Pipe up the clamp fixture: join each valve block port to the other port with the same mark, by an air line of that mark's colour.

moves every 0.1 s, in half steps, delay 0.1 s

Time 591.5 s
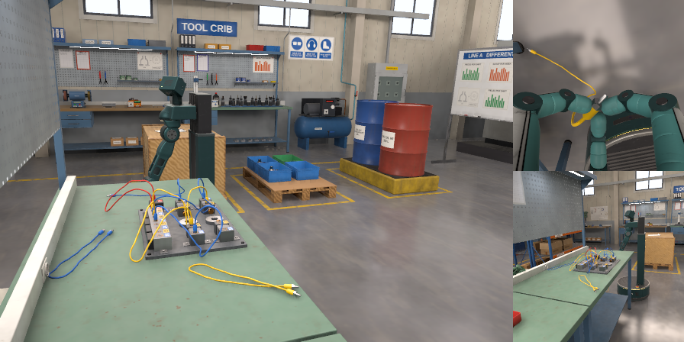C514 R277757795500600500540500592011t500483636i511506635m490506635e337669835

R500476500i496491495m502491495e493460496
R500482500i496491495m502491495e496474499
R500490500i496491495m502491495e500488500
Ri496491495m502491496
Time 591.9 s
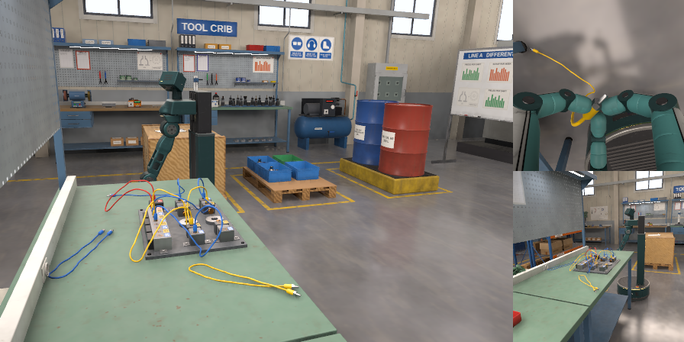C514 R277752795500600500540500592011t500483636i511506635m490506635e336661835

Ri496491495m502491496
Ri496491495m502491496
Ri496491495m502491495
Ri496491495m502491495
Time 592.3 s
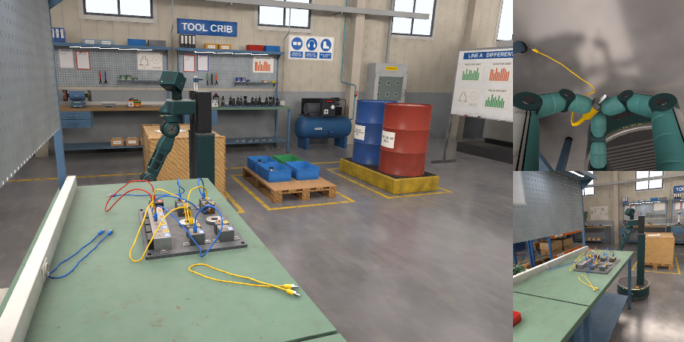C514 R277752795500600500540500592011t500483636i511506635m490506635e336661835

R500498500i496491495m502491495
Ri496491495m502491495
Ri496491495m502491495
Ri496491495m502491495
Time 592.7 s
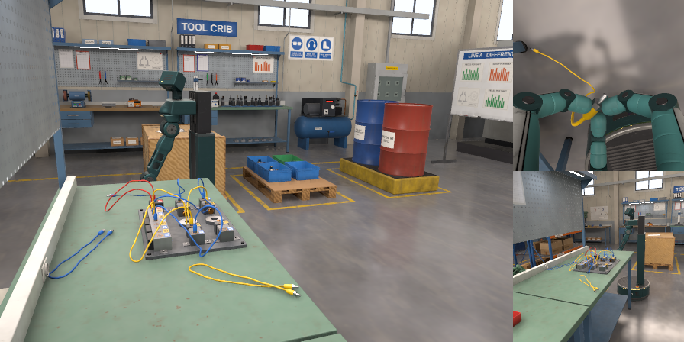C514 R277752795501600500540500592011t500483636i511506635m490506635e336661835

Ri496491495m502491495
Ri496491495m502491495
R498488499501498503500i496491495m502491495
R494460494504496512500i496491495m502491495
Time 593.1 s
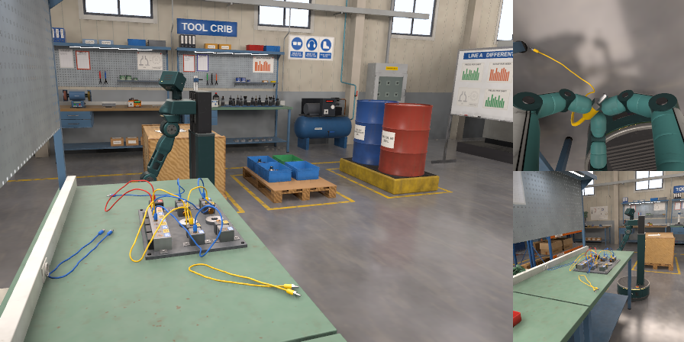C514 R277752795500600500540500592011t500483636i511506635m490506635e336661835

R491430489508494520500i496491495m502491495
R488406485512492527500t500512492i496491495m502491495
R485390482513490530500i496491495m502491495
R485384482511490531500i496491495m502491495
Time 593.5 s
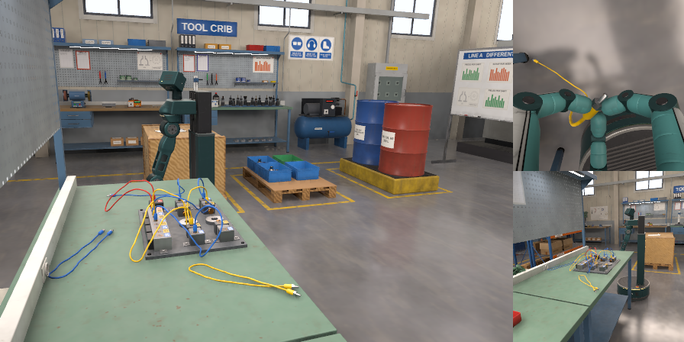C514 R274735792483598507535500594011t500483636i511506635m490506635e345665837

R485384482511488531500i496491495m502491495
R483384480511488531500i496491495m502491496
R486384479509488530500i496491495m502491496
R488384479509486530500i496491495m501491495
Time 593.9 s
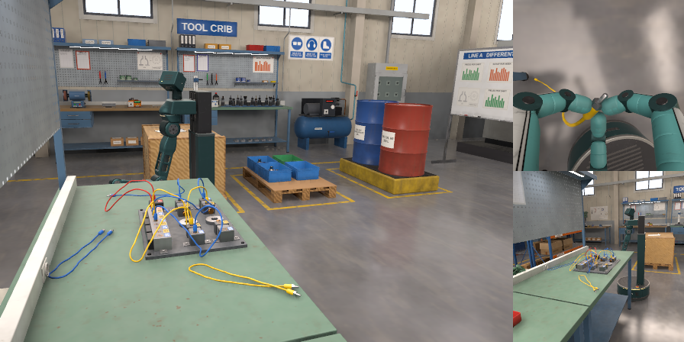C514 R270709788460591511527500596011t500483636i511506635m490506635e351666838

R488386479508486528500i496491495m502491495
R489386477507486530500i496491495m502491495
R491388476505484529500i496491495m501491496
R493386477505482529500i496491495m501491496
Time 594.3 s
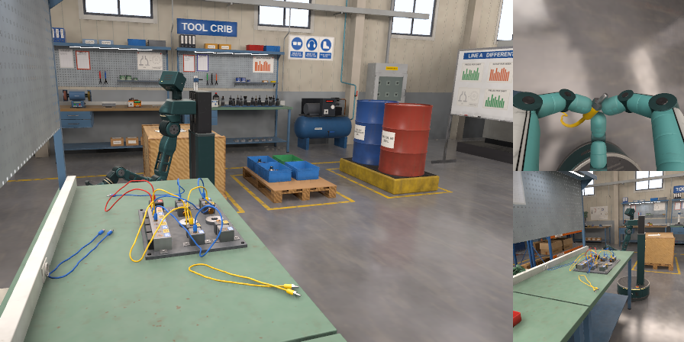C514 R268683784439579510516500599011t500483636i511506635m490506635e351666835

R495386477505482529500i496491495m501491496
R497386476503480528500i496491495m501491496
R497386476501480528500i496491495m501491496
R499388477499480527500i496491495m501491496
